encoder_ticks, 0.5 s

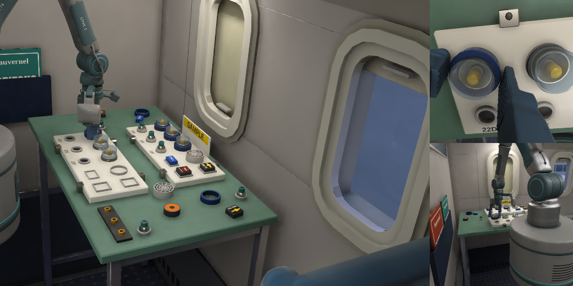R joints -18 32 127 1 21 -141, 431 131 40, 0 0 -100, -38 -93 0, 60. Torso joints 159. Base. Camera -18 -1403 755, 47 78 -41, 88 -47 9
1844,2417,3493,2055,2282,449,60,159,0,0,2048

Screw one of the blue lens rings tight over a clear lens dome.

1842,2421,3484,2052,2287,382,52,159,0,0,2048
